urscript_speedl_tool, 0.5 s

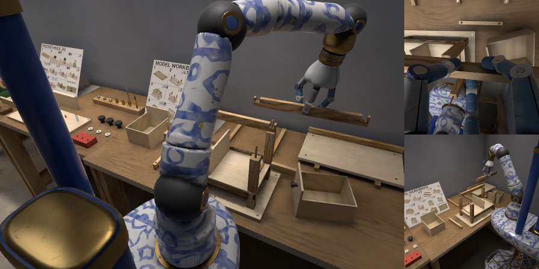R 294 386 681, -17 98 12, 48 18 -86, 27, tips 0 -27 147, 24 11 147, -9 5 146. Base. Camera 697, -3 56 83, 100 5 0

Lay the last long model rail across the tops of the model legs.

speedl(in_tool([-0.248, -0.099, 0.028, 0.03, 0.03, 0.02]), a=5)
rq_move(234)
set_thumb([0.000, 0.000, 0.000])
set_index([0.000, 0.000, 0.000])
set_middle([0.000, 0.000, 0.000])
set_base([0.000, 0.000, 0.000])
